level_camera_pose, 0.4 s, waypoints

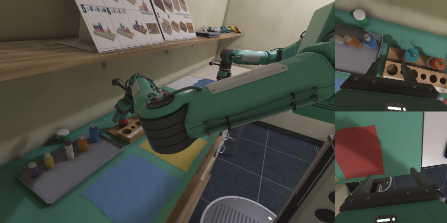R 369 384 1067, 0 100 0, 50 0 87, 110. L -171 430 704, -44 87 23, 46 0 89, 60. Base. Camera 546, 5 48 88, 99 -10 0
R592596517500600500550500587110 L457607426456587523546500589060 B500500500

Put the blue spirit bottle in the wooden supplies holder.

L446607413455587521542500591060
